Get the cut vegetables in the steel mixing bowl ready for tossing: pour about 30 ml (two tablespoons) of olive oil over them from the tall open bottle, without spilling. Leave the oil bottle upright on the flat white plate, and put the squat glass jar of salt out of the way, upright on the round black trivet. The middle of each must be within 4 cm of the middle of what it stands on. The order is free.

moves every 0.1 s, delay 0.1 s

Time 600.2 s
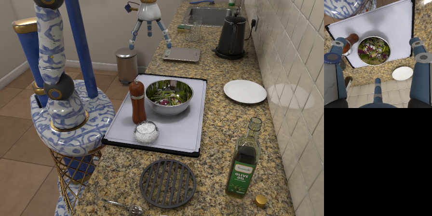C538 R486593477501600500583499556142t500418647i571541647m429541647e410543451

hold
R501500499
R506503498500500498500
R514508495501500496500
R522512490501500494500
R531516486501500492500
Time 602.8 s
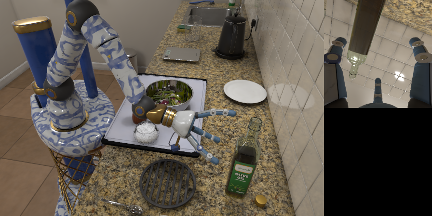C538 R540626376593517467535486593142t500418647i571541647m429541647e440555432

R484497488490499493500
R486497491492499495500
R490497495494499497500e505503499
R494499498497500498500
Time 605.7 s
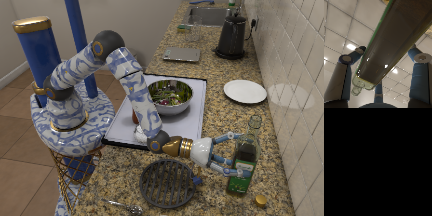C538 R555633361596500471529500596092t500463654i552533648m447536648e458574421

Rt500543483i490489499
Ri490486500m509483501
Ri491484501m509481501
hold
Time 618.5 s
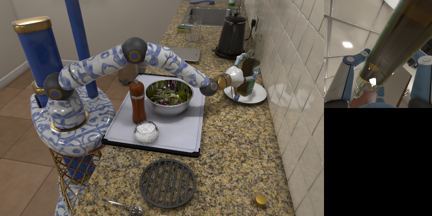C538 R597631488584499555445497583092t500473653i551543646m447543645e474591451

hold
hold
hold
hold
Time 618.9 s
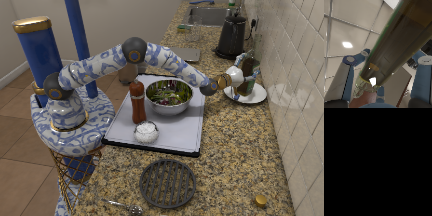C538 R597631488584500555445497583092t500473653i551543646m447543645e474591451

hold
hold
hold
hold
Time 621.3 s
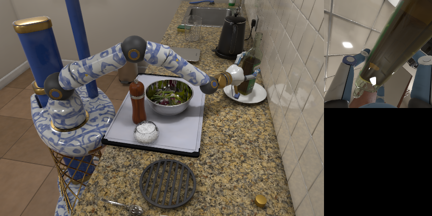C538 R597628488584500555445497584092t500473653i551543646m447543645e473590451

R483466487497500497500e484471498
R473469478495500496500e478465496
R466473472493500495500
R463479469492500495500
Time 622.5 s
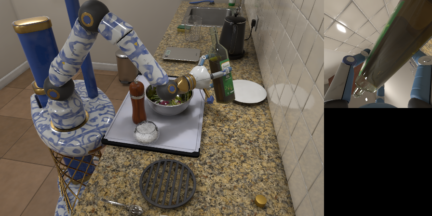C538 R551613450584500554453548574092t500473653i551543646m447543645e444557440

R465515471484499490500e498499493
R467516472484500490500
R470515474485500490500
R472513475485500490500
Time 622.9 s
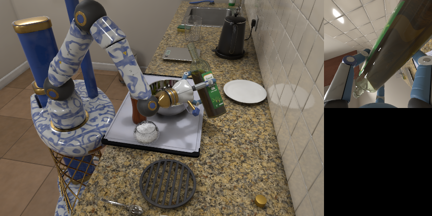C538 R536620437584500554462570560092t500473652i551543646m447543645e444557436

R477512478485500490500
R482510481485499491500
R487508485486499491500
R491505489488500492500
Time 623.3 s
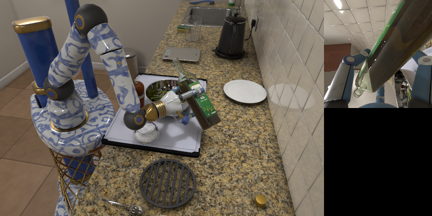C538 R528625429584500554473586543092t500473652i551543645m447543645e445559431

R496503492489500493500
R499501494490500494500
R500500496492500495500
R501500498493500495500
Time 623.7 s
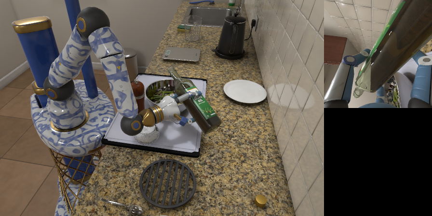C538 R527627426584500554480593531092t500473652i551543645m447543645e446560430

R501500498494500496500
R501500498495500497500
R500499499495500497500
R500498499495500497500
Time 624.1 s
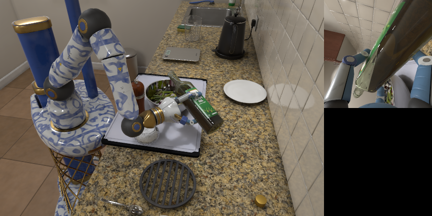C538 R528627425584500554486596522092t500473652i551544645m447543645e448561430

R500498499496500497500
R500499499497500498500
R501499499498500498500
R500499499498500498500
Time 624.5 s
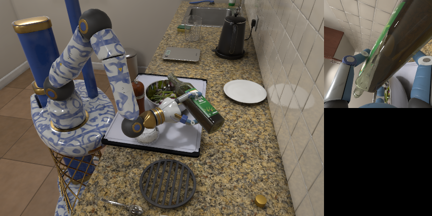C538 R528627425584500554488598518092t500473652i550544645m447543645e448561430

hold
hold
hold
hold
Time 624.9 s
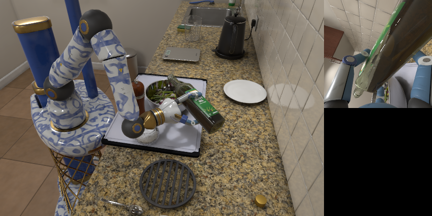C538 R528628425584500554490598517092t500473652i550544645m447543645e448562430

hold
hold
hold
hold
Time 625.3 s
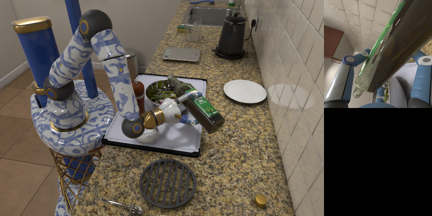C538 R528627425584500554490598517092t500473652i550544645m447543645e448562430

hold
hold
hold
hold
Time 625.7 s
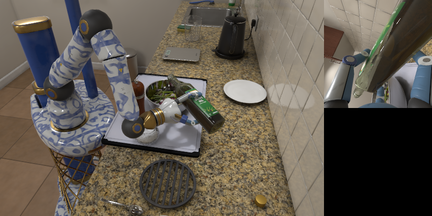C538 R528627425584500554490598517092t500473652i550544645m447543645e448562430

hold
hold
hold
hold
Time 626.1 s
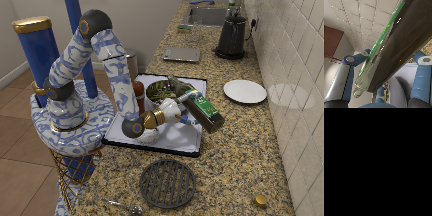C538 R528627425584500554490598517092t500473652i550544645m447543645e448562430

hold
hold
hold
hold
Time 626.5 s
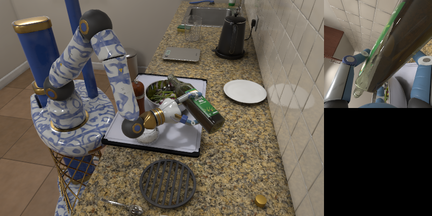C538 R528627425584500554490598517092t500473652i550544645m447543645e448562430

hold
hold
hold
hold
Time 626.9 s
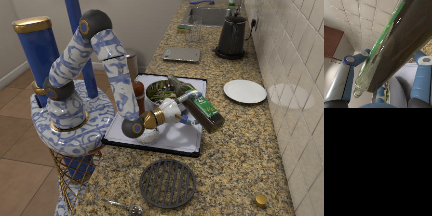C538 R528627425584500554490598517092t500473652i550544645m447543645e448562430

R500495500498500499500
R500493500496500498500
R499492500495500497500
R499492500496500497500
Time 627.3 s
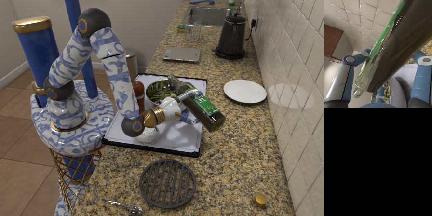C538 R528626425584500554491599513092t500473652i550544645m447544645e447561430

R500492500496500497500
R500492500496500497500
R499493500496500498500
R499494500497500498500e499498505
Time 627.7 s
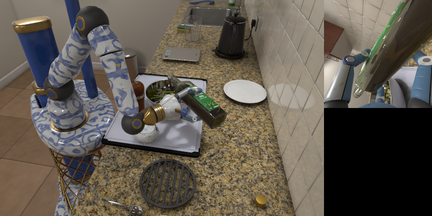C538 R528623425584500554495600507092t500473652i550544645m447544645e445559431

hold
R500497501499500499500
hold
hold
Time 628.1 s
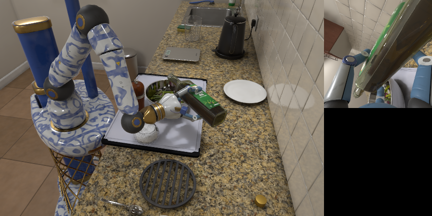C538 R528622425584500554497600506092t500473652i550544645m447544645e446559432

hold
hold
hold
hold
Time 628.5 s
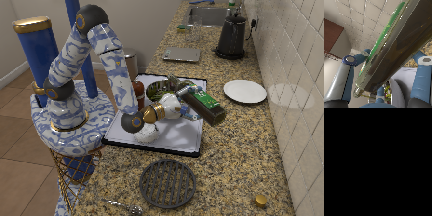C538 R528622425584500554497600506092t500473652i550544645m447544645e446559432

hold
hold
hold
hold
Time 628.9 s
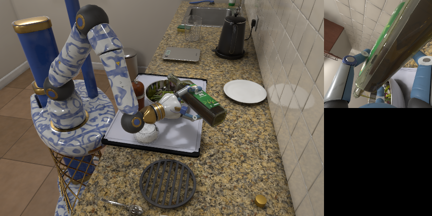C538 R528622425584500554497600506092t500473652i550544645m447544645e446559432

hold
hold
hold
hold
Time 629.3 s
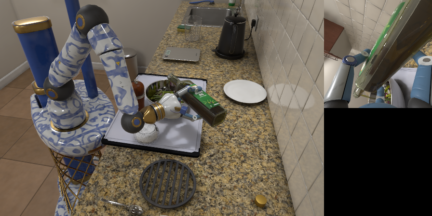C538 R528622425584500554497600506092t500473652i550544645m447544645e446559432

hold
hold
hold
hold
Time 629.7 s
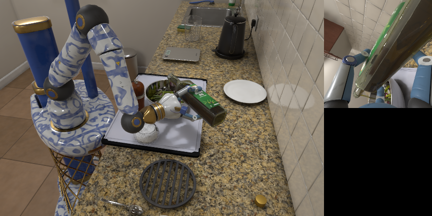C538 R528622425584500554497600506092t500473652i550544645m447544645e446559432

hold
hold
hold
hold
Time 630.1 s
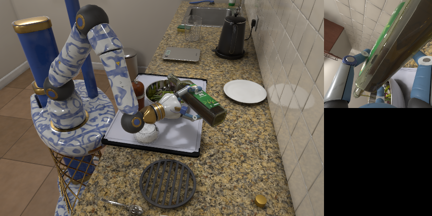C538 R528622425584500554497600506092t500473652i550544645m447544645e446559432

hold
hold
R499500501505500503500
R498501502510500507500
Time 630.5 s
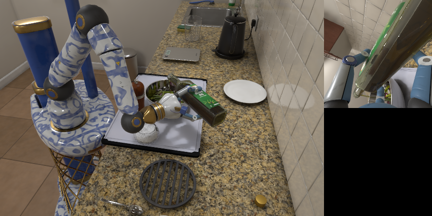C538 R528622425584500554496600507092t500473652i550544645m447544645e446559432

R498502502512500508500
R500501503514500509500
R505499508514500509500
R511495512514500509500
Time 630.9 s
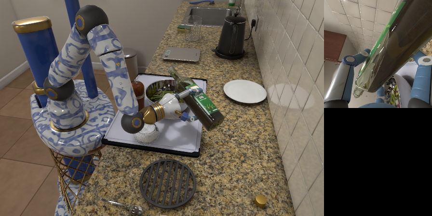C538 R528623426584500554483595527092t500473652i550544645m447544645e445559432

R515492516514500509500
R518490518514500509500
R521488519514500509500
R522487521514500510500
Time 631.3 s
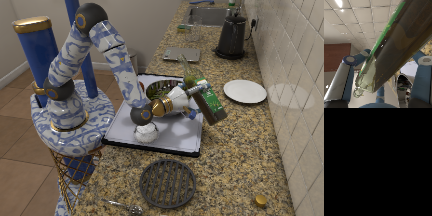C538 R536620434584500554470583548092t500473652i550544645m447543645e445558434

R523486522514500510500
R524486523514500509500
R525486523514500509500
R526486524514500509500
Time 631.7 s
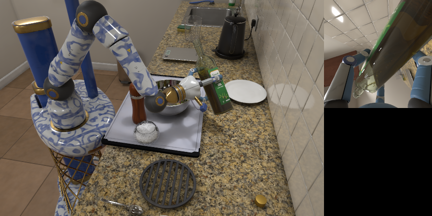C538 R547615444584500555458564564092t500473652i550544645m447543645e445557437

R527487525515501509500
R529489526514501509500e508505511
R531491528514500509500
R533492530514500509500
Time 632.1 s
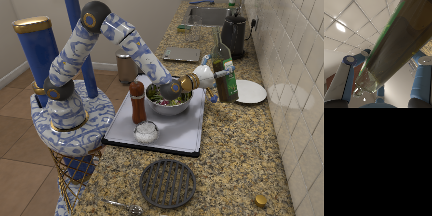C538 R562610457584500555449538577092t500473652i551543645m447543645e448560442

R534496530514500509500
R534499531513500508500
R534503531510500507500
R532506529508501506500
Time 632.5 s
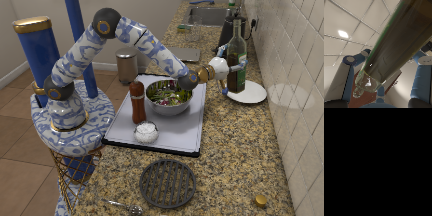C538 R575610469583500556445517582092t500473652i551543645m447543645e454565444

R530508527507501504500
R528511526506500504500
R526514523506500503500
R523516520505500503500
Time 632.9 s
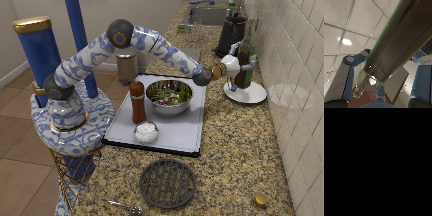C538 R589615481583500556444504583092t500473652i551543646m447543645e464575448

R517519516504500502500
R512519511502501501500
R507518507501501501500
R503516504
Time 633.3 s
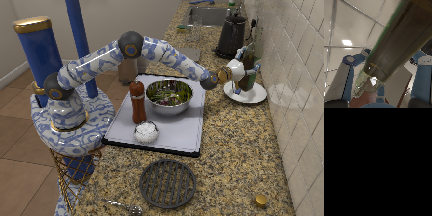C538 R596625488583500555445498583092t500473652i551543646m447543645e472587451

R501514501
R500511500501500500500
R499507500
R498506500
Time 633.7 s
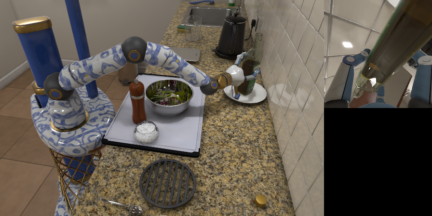C538 R597631488583500555445497583092t500473652i551543646m447543645e474591451

hold
hold
hold
hold
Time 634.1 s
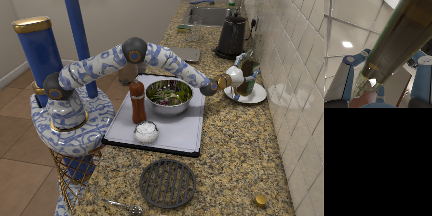C538 R597631488583499555445497583092t500473653i551543646m447543645e474591451

hold
hold
hold
hold
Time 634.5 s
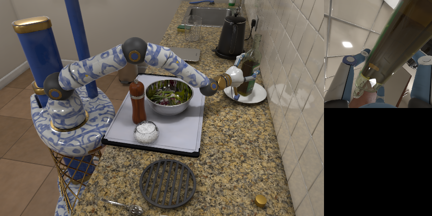C538 R597631488583499555445497583092t500473653i551543646m447543645e474591451

hold
hold
hold
hold
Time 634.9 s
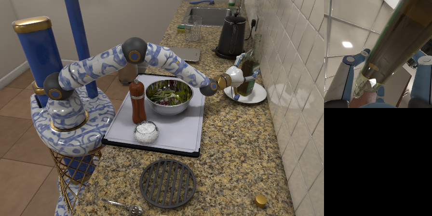C538 R597631488583499555445497583092t500473653i551543646m447543645e474591451

hold
hold
hold
hold
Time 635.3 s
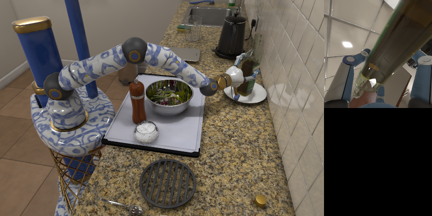C538 R597631488583499555445497583092t500473652i551543646m447543645e474591451

hold
hold
hold
hold
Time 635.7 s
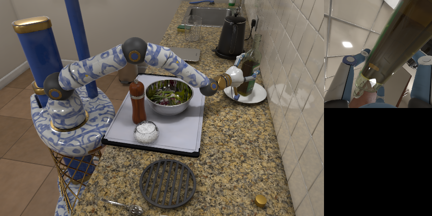C538 R597631488583499555445497583092t500473653i551543646m447543645e474591451

hold
hold
hold
hold
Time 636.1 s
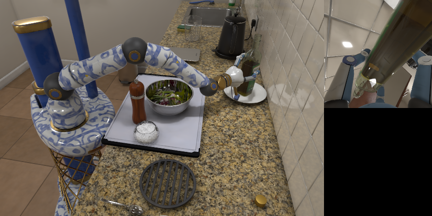C538 R597631488583499555445497583092t500473653i551543646m447543645e474591451

hold
hold
hold
hold
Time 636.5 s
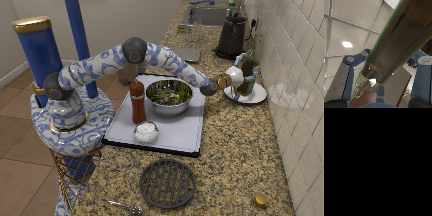C538 R597631488583499555445497583092t500473653i551543646m447543645e474591451

hold
hold
hold
hold
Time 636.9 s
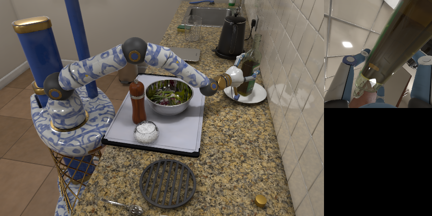C538 R597631488583499555445497583092t500473653i551543646m447543645e474591451

hold
Rt500502497i507504501m493504501
Rt500471498i516509496m484509496
Rt500458498i523512492m478511492
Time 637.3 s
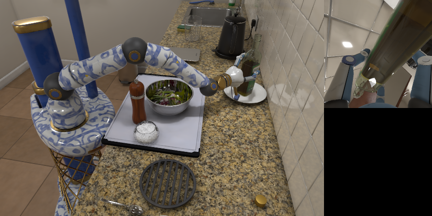C538 R597632488583500555445497583104t500467651i556546646m441547645e474591451

Rt500459497i524512490m476511489
R500500500t500468493i512506495m481508490
Rt500480494i508499499m490500497
R500500500t500488497i506495501m496494502
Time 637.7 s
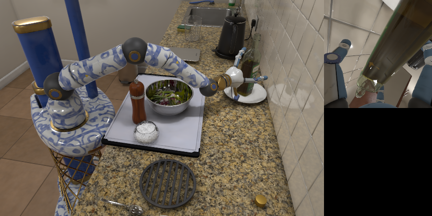C538 R597632488583500555445497583142t500423647i577556638m418558635e474592451

Rt500496500i506494501m500492504
Rt500501501
Rt500503501i501497500m501496502
Ri501498500m500498501
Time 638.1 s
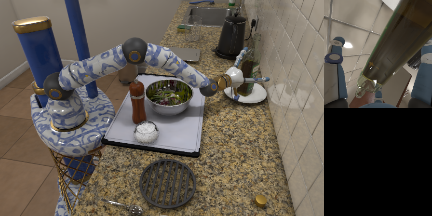C538 R597632488583500555445497583142t500416646i583550639m416550638e474592451

hold
R499499500t500501500i488492508m513492508
R493498500499500500500
R486495499498500499500m513492507
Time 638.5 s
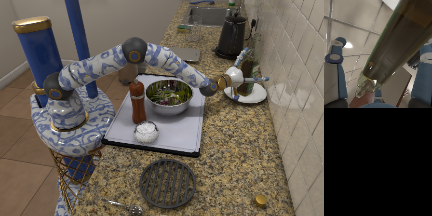C538 R595631488583500555445497583142t500418647i576544644m423545643e473590451

R480493496498500499500i494497503m509494505
R475490492498499499500i498499501m503498502e486475501
R471485486498499500500m500500501
R470478482499500502500m498501499
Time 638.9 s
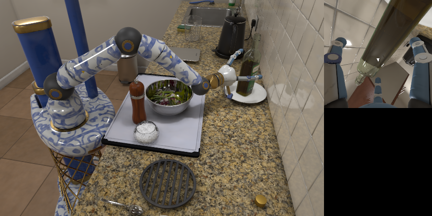C538 R585627485583501555445500583142t500418647i571541647m430540647e467579451

R473470482498500504500
R477463484496499505500
R480461485496499506500
R483462485496500506500
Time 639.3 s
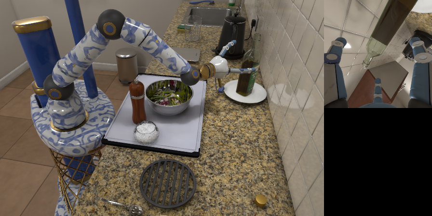C538 R574612477583509555445500583142t500418646i571541647m429541646e453563448

R486466488496500505500
R489473491497500504500
R492480493498500503500
R495487495499500502500
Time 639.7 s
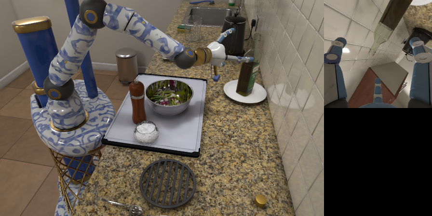C538 R569601473583516554445500584142t500418646i571541647m429541646e445557447

R498493498
hold
hold
hold
